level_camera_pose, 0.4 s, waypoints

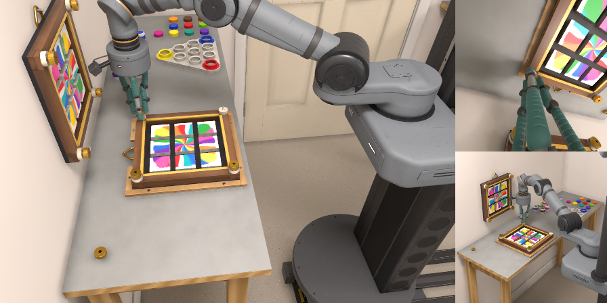R -243 644 842, -1 100 0, 96 1 -30, 23. Camera 700, 0 69 72, 100 0 0
R439661460499600500596501470023

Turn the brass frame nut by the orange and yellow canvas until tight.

R439661461499600501592500540037
